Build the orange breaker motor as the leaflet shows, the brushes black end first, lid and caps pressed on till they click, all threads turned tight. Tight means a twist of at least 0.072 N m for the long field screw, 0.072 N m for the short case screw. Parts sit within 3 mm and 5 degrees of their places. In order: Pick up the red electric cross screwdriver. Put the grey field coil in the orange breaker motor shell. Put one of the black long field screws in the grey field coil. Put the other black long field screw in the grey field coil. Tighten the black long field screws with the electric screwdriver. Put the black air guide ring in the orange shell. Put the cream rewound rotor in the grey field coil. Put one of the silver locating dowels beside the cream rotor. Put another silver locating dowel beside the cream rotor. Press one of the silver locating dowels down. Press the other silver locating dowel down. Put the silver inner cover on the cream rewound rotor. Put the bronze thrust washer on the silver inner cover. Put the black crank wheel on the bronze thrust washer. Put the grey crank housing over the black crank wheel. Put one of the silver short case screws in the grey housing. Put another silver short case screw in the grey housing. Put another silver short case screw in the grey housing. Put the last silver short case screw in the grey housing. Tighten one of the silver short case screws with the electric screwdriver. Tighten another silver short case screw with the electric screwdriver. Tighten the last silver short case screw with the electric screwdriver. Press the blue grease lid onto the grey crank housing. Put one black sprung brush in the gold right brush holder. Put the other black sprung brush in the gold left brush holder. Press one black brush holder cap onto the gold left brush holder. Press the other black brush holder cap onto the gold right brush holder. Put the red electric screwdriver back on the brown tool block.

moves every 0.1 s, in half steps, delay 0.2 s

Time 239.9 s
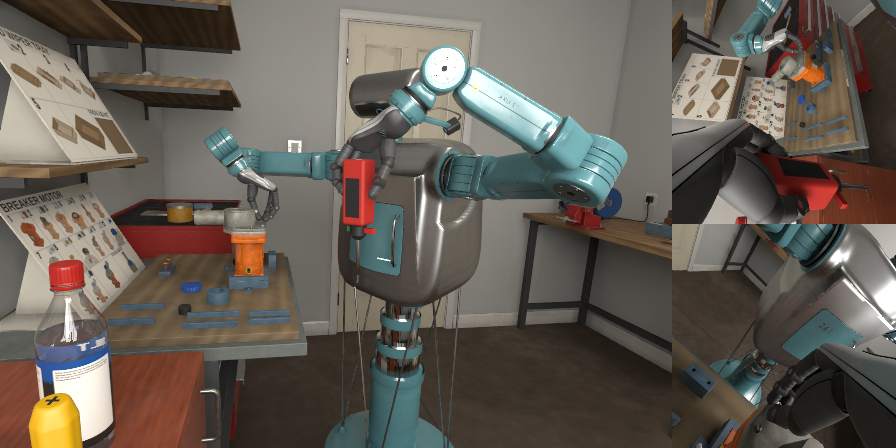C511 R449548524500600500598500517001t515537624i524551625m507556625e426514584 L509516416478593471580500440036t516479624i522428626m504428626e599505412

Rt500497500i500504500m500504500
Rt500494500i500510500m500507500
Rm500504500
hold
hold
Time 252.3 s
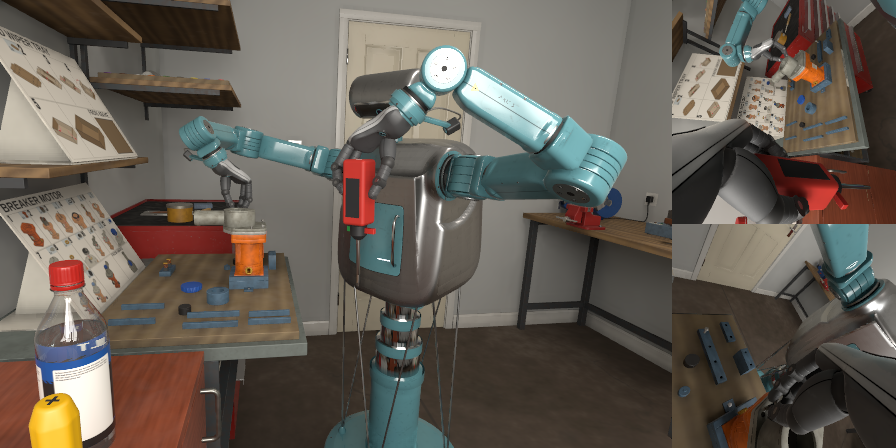C511 R432543521502600490582504557000t515540624i524555626m506552626e427497575 L509516416478593471580500440036t515480624i521428626m505428626e599505412

R501506497
hold
hold
R501502497
hold
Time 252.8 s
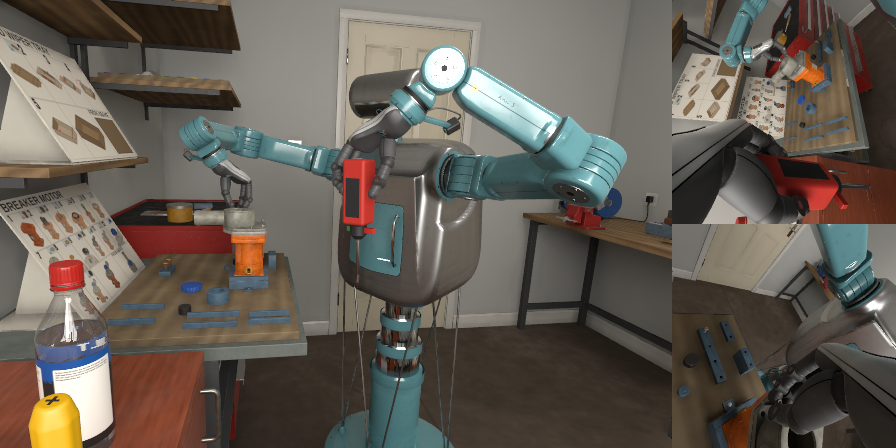C511 R432543521502600490582504557000t515540624i524555626m506552626e427498575 L509516416478593471580500440036t515480624i521428626m505428626e598505412

hold
R501498497
R501494497
R500494500e500492500
R498498501e501494502
R498504501e500498500
R498508501
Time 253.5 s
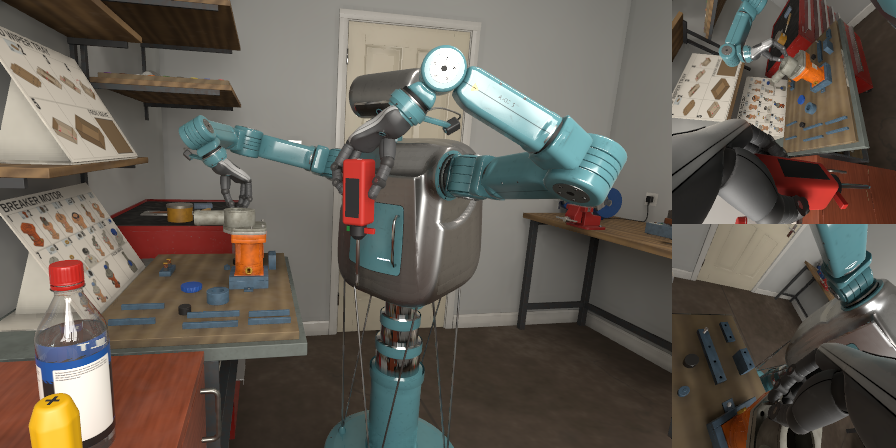C511 R432543521502600490582504557000t515540624i524555626m506552626e428497575 L509516416478593471580500440036t515480624i521428626m505428626e599504412

hold
hold
hold
R497500502
R494500506
hold
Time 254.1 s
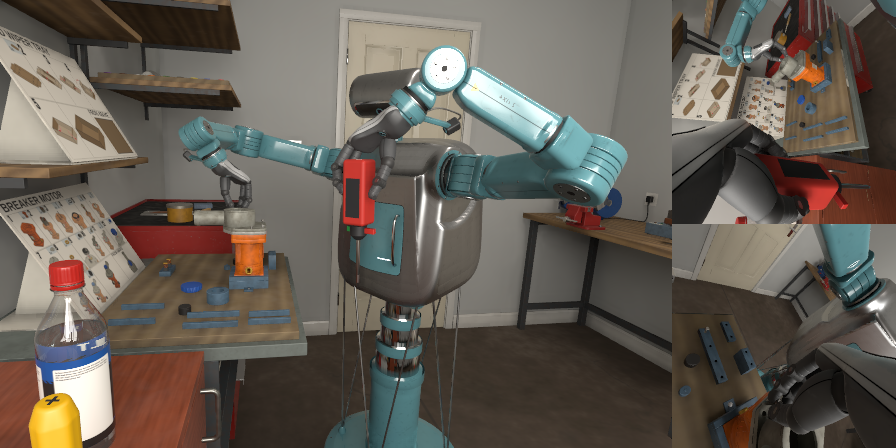C511 R431543521502600490582504557000t515540624i524555626m506552626e427497576 L509516416478593471580500440036t515480624i521428626m505428626e599504412

hold
hold
Lt503473493m499508498
R502500499
hold
hold
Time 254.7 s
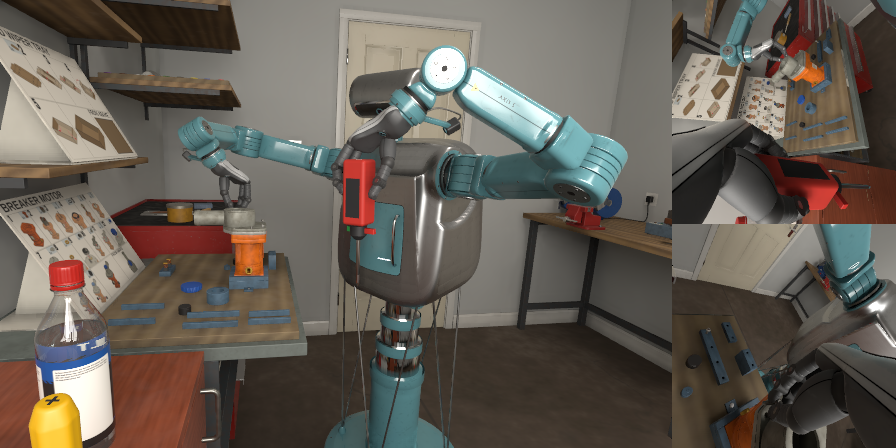C511 R431544522502600490582504557000t515540624i524555626m506551626e427497576 L509516416478593471580500440036t516480624i521428626m505428626e599504412

hold
R500508500
R502514499
R502512499
hold
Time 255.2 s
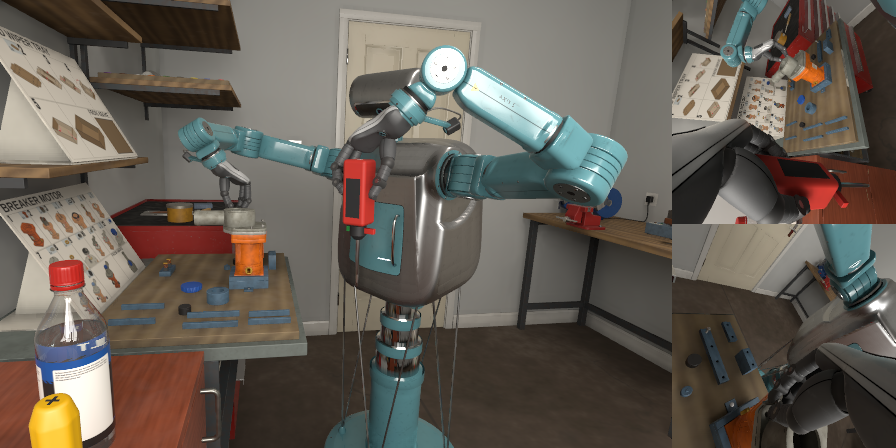C511 R431545521502600490582504557000t515540624i524555626m506551626e427498576 L509516416478593471580500440036t516480625i521428626m504429626e599504412

hold
hold
R500506500
R500514500
Lt501473492
R500504500
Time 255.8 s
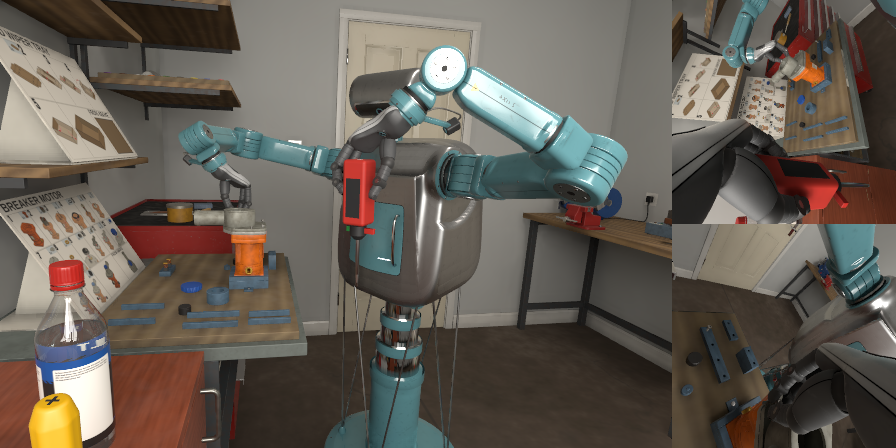C511 R431547521502600490582504557000t515540624i524555626m506551626e427499576 L509516416478593471580500440036t516480625i521428626m504429626e599504412

hold
hold
R499492503
R499484503
R499478503
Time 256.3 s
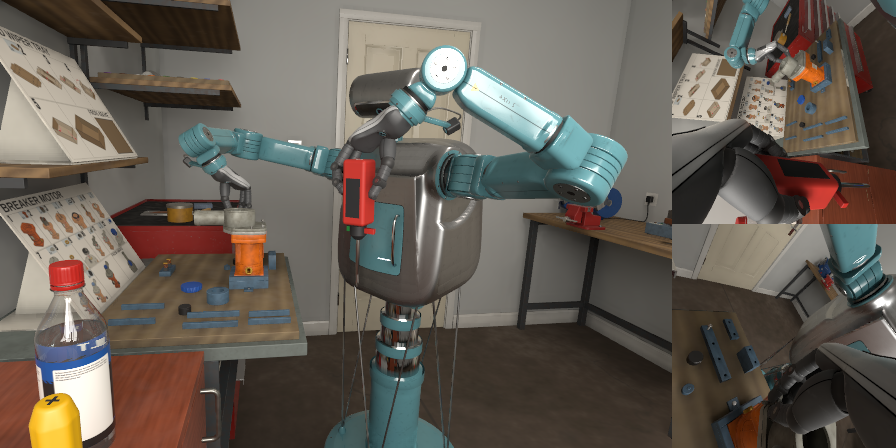C511 R431547521502600490582504557000t515540624i524555626m506551626e427499576 L509516416478593471580500440036t516479624i521428626m504429626e599504412

R501478502
R501480502492498498500
R499482503483498496500
R499488506474500495500e500500542
R499494506469500496500e505502551
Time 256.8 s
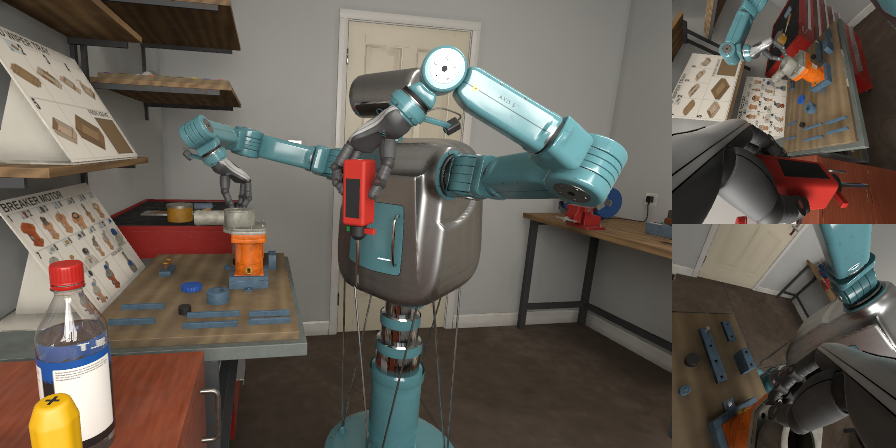C511 R431542522504599485582506558000t515540624i524555626m506551625e427498579 L509516416478593471580500440036t516479624i521428626m504429626e599504412

R499496503477500498500
R500500500492500498500 Lt500474492m501508497
hold
hold
hold
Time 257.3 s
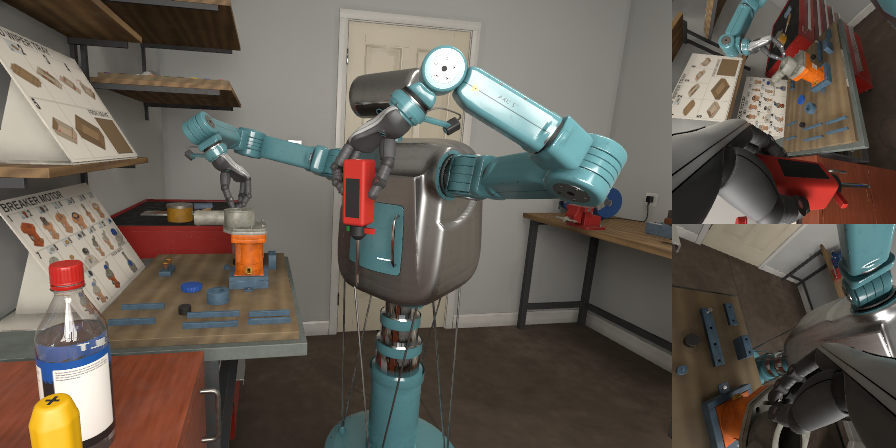C511 R431541522506595470582513556000t515540624i524555626m506551625e428498586 L509516416478593471580500440036t515480624i521428626m505428626e599504412

hold
hold
R501502502
hold
hold
hold
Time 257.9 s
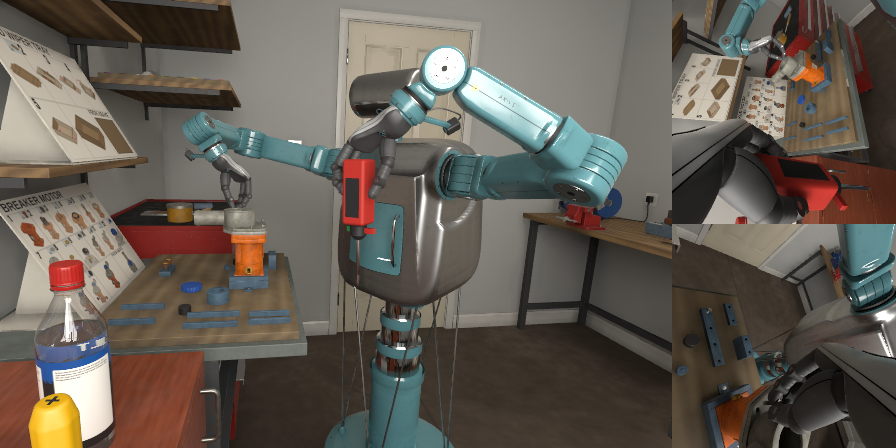C511 R431541522506595470582513556000t515540624i524555626m506551625e428498586 L509516416478593471580500440036t515479624i521428626m505428626e599504412

R499502503493494500500
R498504504487486501500
R498504504485484502500
R498504504485484502500 Lt503474493
R499504503485484502500
R499506503485484502500
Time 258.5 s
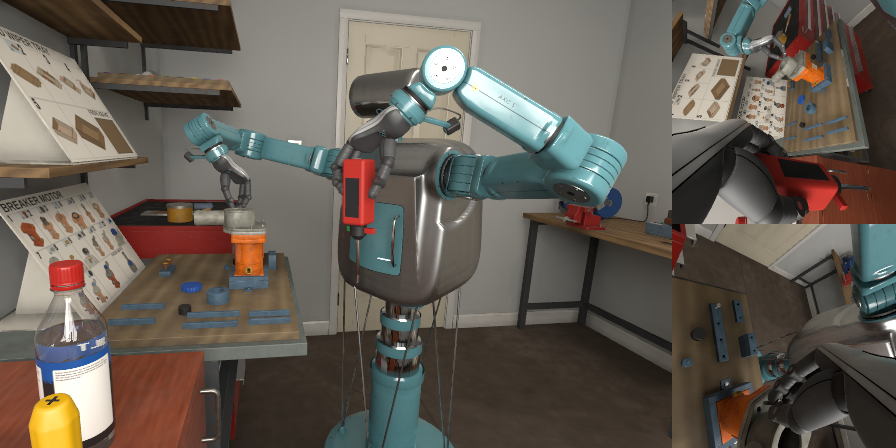C511 R431542522508592462576519562000t515540624i524555626m506551625e428500589 L509516416478593471580500440036t515479624i521428626m505428626e599504412

R498506501485484502500
R498506501485484502500
R500504500485484502500
R498504501488486503500
R498502501492490503500
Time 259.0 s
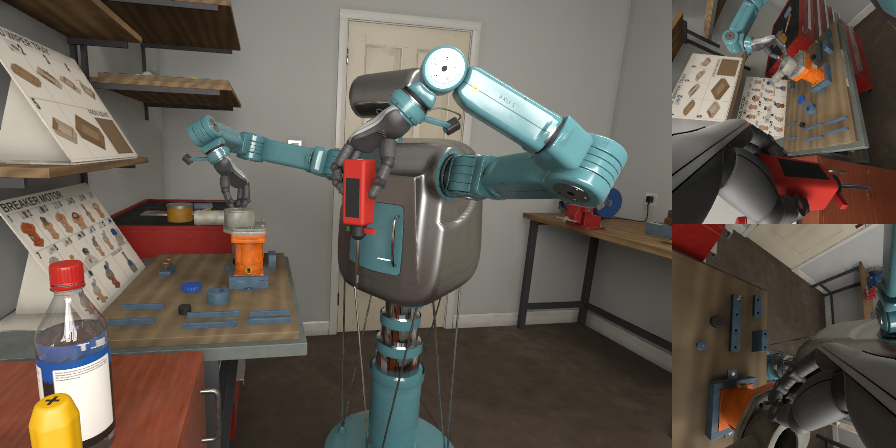C511 R431543522513586451566529569000t515540624i524555626m506551625e428502593 L509516416478593471580500440036t516480624i521428626m505428626e599504412

hold
hold
R502502499
R502504499
R502506499
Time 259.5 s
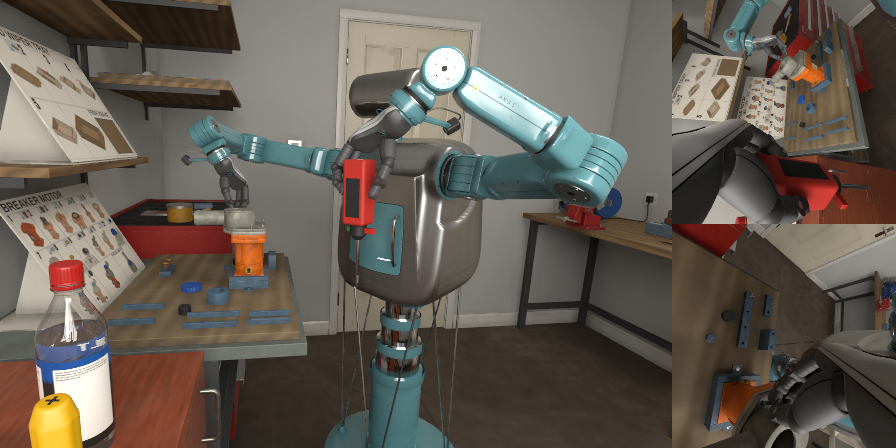C511 R431543522515584448561534571000t515540624i524555626m506551625e428503594 L509516416478593471580500440036t516480624i521428626m505428626e599504412

R499506498
hold
hold
hold
R502502499
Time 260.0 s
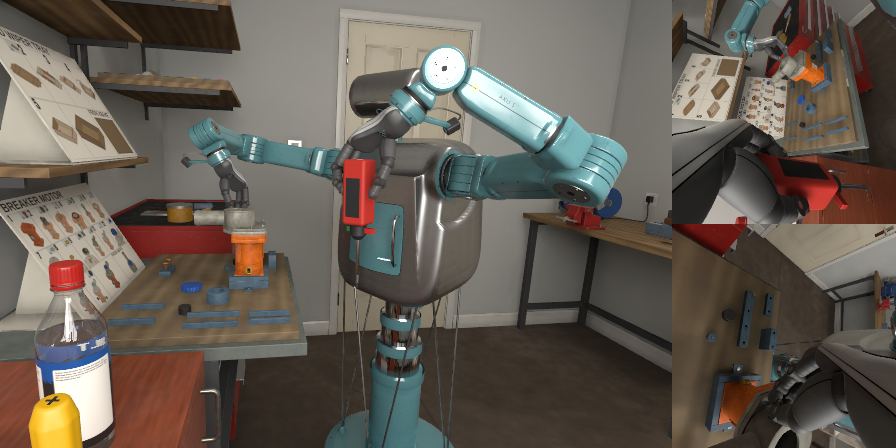C511 R431544522515584448561534571000t515540624i524555626m506551625e428503593 L509516416478593471580500440036t516480624i521428626m505428626e599504412

hold
R500502500
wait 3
R501502502t500501499i499499499m500500499
Rt500497500i500502500m500505500
R499502503t500493500i500506500m500510500
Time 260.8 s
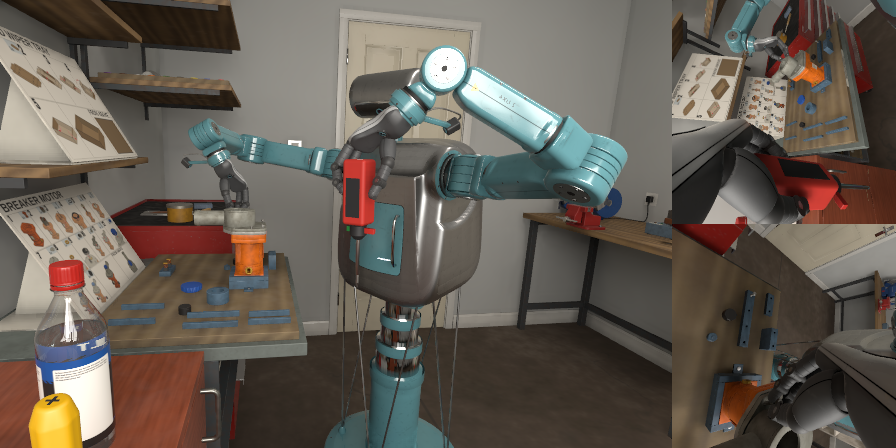C511 R431545521515584448561534571000t515540624i524555626m506551625e428503594 L509516416478593471580500440036t516480624i521428626m505428626e599504412

R500502504t500491501i500507500m500511501
R500502504i500506500m500509501
Rm500504500
Rt500496500
hold
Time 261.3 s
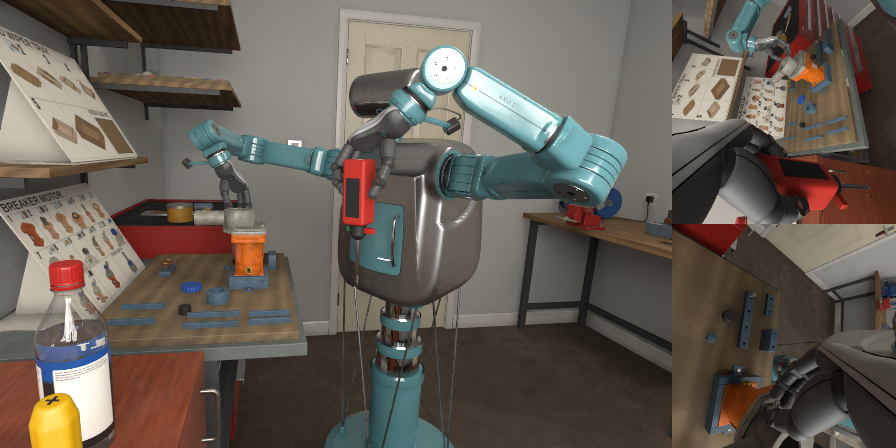C511 R431545522515584448561534571015t515532624i524562625m506562626e428504594 L509516416478593471580500440036t516480624i521428626m505428626e599504412

R501500502t499498500
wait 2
Rt499501500
hold
R498500504
R494500513
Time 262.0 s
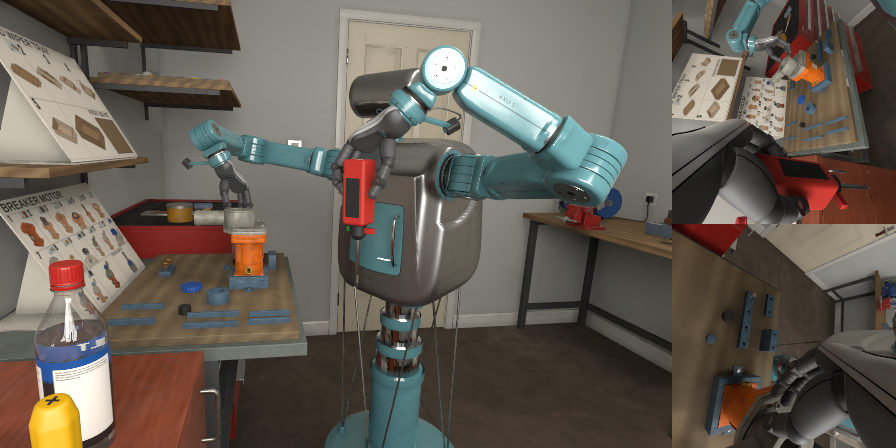C511 R431545522515584448561534571018t515530624i524563625m506563625e428504594 L509516416478593471580500440036t516480624i521428626m505428626e599504412

R493500519t500501500
R495502522
R499502517
R501502509
hold
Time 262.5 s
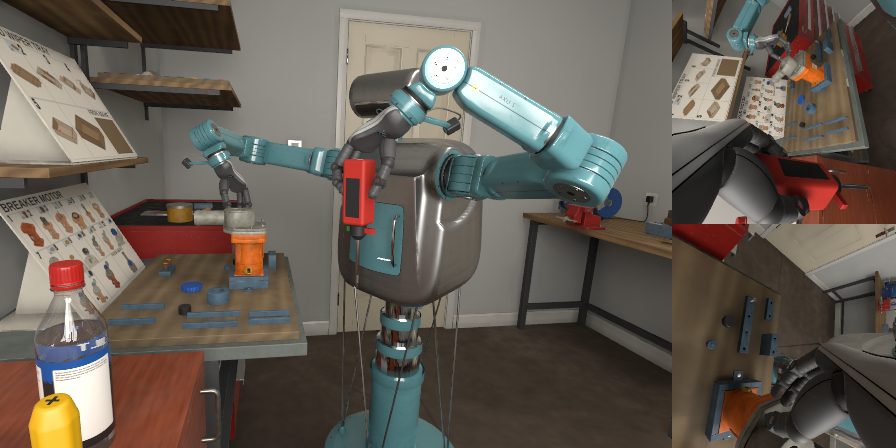C511 R429546526515584448561534571016t515531624i524563625m506563625e429504598 L509516416478593471580500440036t516480624i521428626m505428626e599504412

hold
hold
Rt500505500i500495500m500495500
hold
Ri500494500m500495500
Rt500505500i500494500m500495500
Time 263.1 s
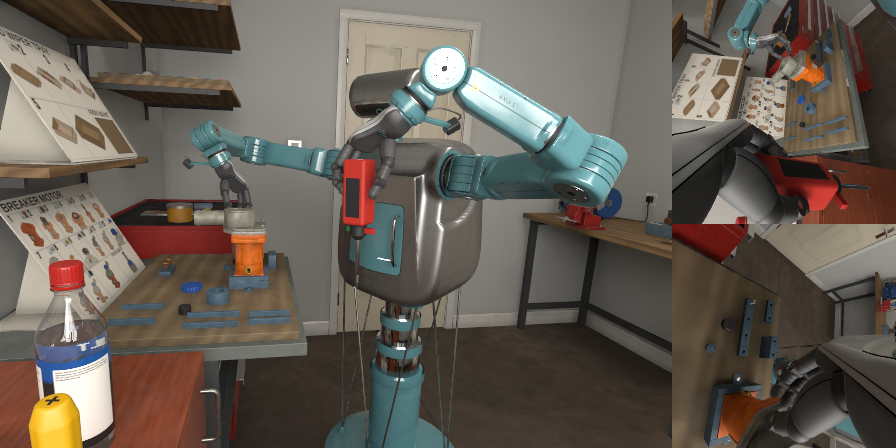C511 R430546527515584448561534571010t515534624i524560626m506559625e429504598 L509516416478593471580500440036t516480624i521428626m505428626e599504412

Rt500504500i500494500m500495500
Rt500504500i500494500m500495500
Rt500505500m500495500
Rt500501499i499498499m500499499
Rt501506498i499496498m500497498
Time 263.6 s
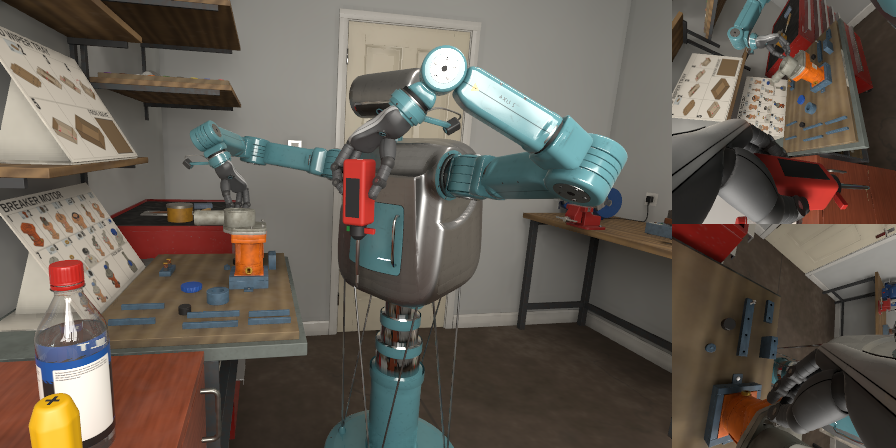C511 R430546527515584448561534571000t515540624i524552626m506553625e429504598 L509516416478593471580500440036t516480624i521428626m505428626e599504412

Rt501510497i498495498m500495498
Rt501511496i499495498m500495498
Rt500503500i499498500m500498500
R499500498
R500500496t500502499
R501500494
R503502493i500498499
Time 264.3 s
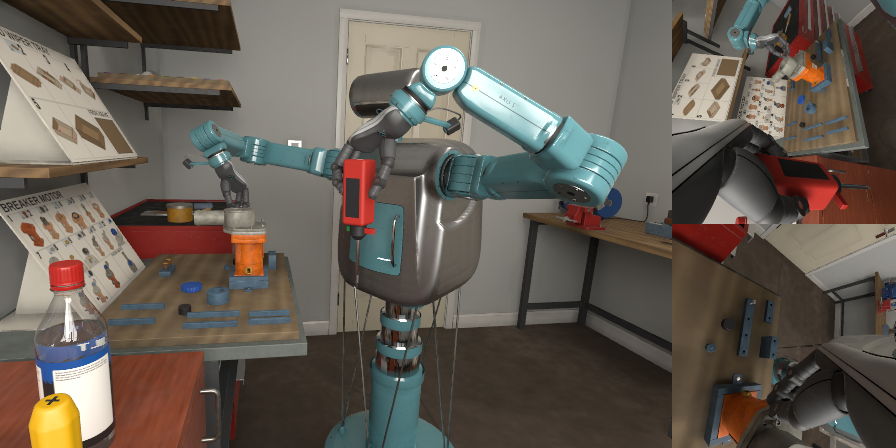C511 R429546527515584448561534571000t515542624i524551626m507551625e429504598 L509516416478593471580500440036t516480624i521428626m505428626e599504412

R502502492t501504499
R502502492
R501500494t501506499i499498499m500498499
R501500494t501509497i498496498m499496498e500492496
R501500494t501510497i498495498
